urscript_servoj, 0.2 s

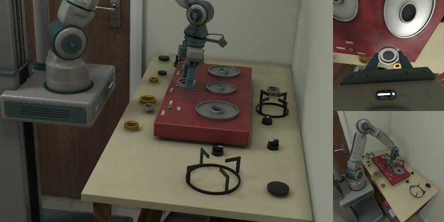R joints -32 24 -39 118 15 51 -30, 456 -12 964, -13 -4 -99, 25 -97 0, 56. Torso joints 521. Base. Camera 597 -1652 1627, -11 90 -42, 99 14 3
servoj([-0.5661, 0.4105, -0.6868, 2.0640, 0.2650, 0.8982, -0.5260])
rq_move(125)
set_torso([0.521])
set_base([0.000, 0.000, 0.0000])

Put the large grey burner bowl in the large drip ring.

servoj([-0.4767, 0.5126, -0.6731, 1.8711, 0.3036, 0.9992, -0.5832])
rq_move(148)
set_base([0.000, 0.000, -0.0002])
